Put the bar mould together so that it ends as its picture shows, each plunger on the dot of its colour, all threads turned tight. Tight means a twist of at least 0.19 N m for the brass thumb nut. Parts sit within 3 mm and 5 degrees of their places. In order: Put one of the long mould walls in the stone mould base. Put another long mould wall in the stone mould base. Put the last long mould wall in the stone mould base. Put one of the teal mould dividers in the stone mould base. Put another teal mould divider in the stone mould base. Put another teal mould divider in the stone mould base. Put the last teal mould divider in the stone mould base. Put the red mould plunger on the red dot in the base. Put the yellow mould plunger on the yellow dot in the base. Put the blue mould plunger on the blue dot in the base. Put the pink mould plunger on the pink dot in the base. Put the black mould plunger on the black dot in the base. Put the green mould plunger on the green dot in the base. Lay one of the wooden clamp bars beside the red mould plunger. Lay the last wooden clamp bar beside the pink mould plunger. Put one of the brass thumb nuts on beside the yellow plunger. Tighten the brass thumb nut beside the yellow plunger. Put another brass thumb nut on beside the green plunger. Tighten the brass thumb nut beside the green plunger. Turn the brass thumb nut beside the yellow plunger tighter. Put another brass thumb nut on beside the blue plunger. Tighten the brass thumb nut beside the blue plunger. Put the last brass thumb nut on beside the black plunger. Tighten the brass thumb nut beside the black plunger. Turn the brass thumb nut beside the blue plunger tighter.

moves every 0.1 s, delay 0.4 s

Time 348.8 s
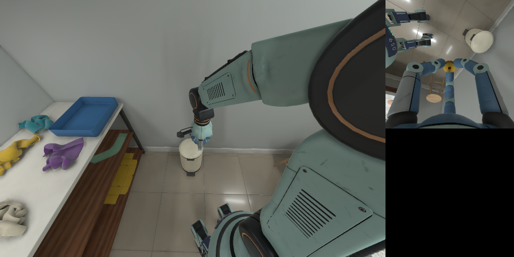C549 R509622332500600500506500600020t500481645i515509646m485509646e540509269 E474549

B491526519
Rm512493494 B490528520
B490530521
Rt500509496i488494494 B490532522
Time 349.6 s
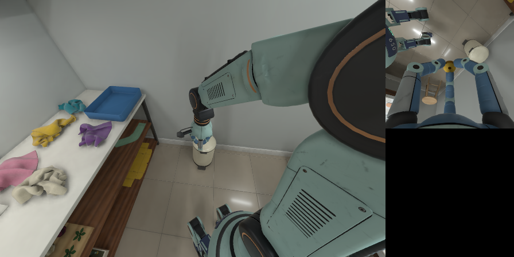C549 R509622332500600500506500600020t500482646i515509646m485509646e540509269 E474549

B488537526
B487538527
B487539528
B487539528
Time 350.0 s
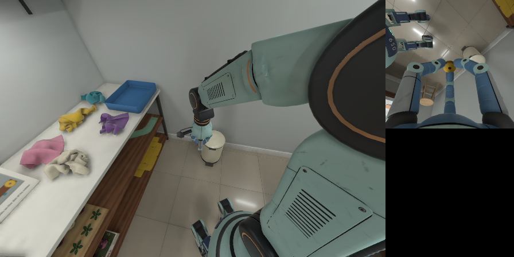C549 R509622332500600500506500600020t500482645i515509646m485509646e540509269 E474549

B486541529
B486541529
B487540529
B487540529
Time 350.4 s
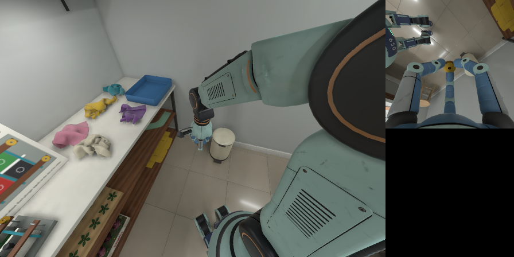C549 R509622332500600500506500600020t500482645i514509646m485509646e540509269 E474549

B487540528
B486540528
B486540528
B487540529
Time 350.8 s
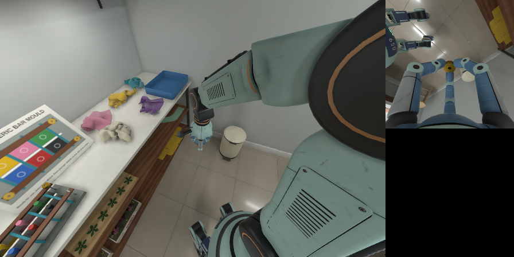C549 R509622332500600500506500600020t500482645i514509646m485509646e540509269 E474549

B488539528
B488538527
B487536526
B487536526
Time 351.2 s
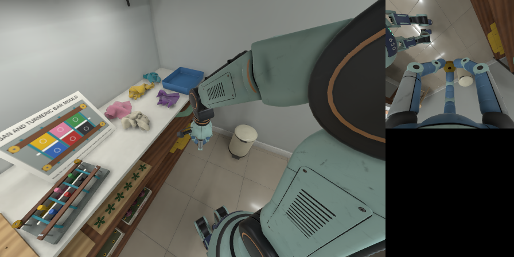C548 R509622333500600500506500600020t500482645i514509646m485509646e540509270 E474549

B488535525
B489534524
B490533523
B490531522
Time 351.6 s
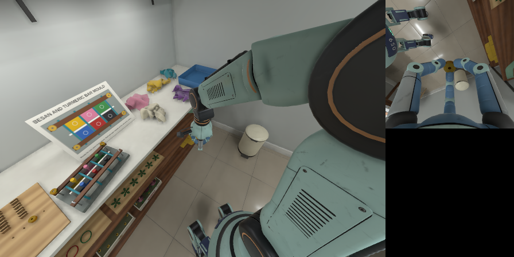C549 R509622332500600500506500600020t500482645i514509646m485509646e540509269 E474549

B490530521
B491528520
B492527519
B492525518
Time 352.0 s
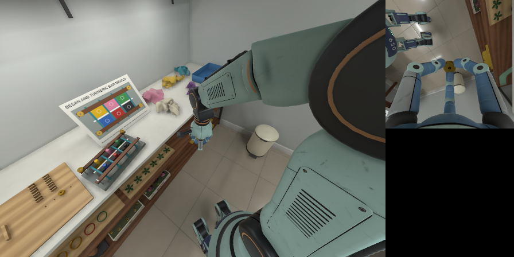C549 R509622332500600500506500600020t500482645i514509646m485509646e541509269 E474549

B492524517
B493521515
B494519514
B494517512
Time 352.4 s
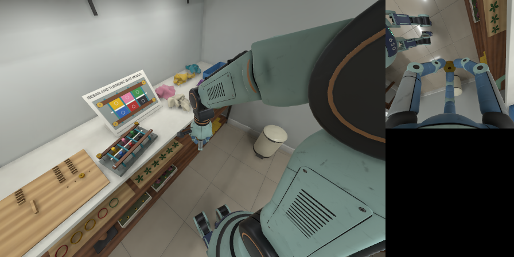C549 R509622332500600500506500600020t500482645i514509646m485509646e541509269 E474549

B495515511
B496513509
B497511508
B497509506
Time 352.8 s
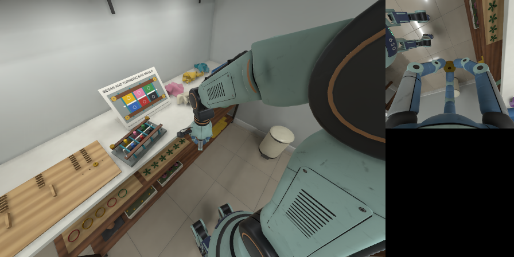C549 R509622332500600500506500600020t500482645i514509646m485509646e541509269 E474549

B498507505
B499505503
hold
B500502501
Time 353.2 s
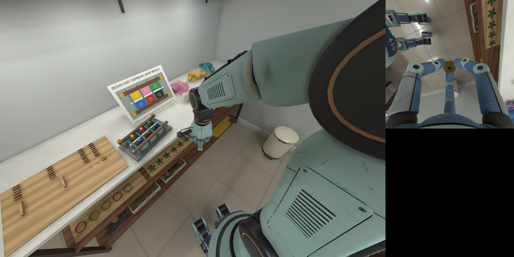C549 R509622332500600500506500600020t500482645i514509646m485509646e541509269 E474549

Rt499509496i487494493m514492492 B502504502
B505507504
B508511506
B511515509
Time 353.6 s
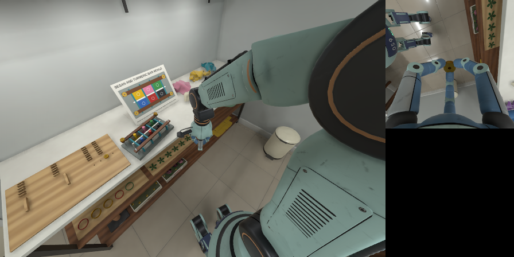C549 R509622332500600500506500600020t500482645i514509646m485509646e540509269 E474549

B513519511
B514522512
B516525513
B518528515
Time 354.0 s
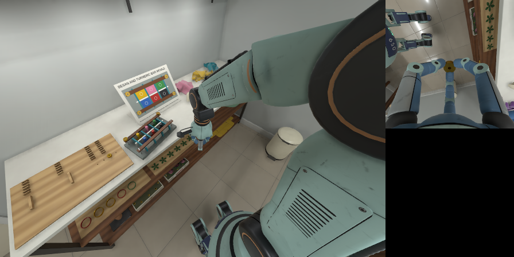C549 R509622332500600500506500600019t500482646i514509646m485509646e540509269 E474549

B520530516
B522532518
B523534519
B524536520
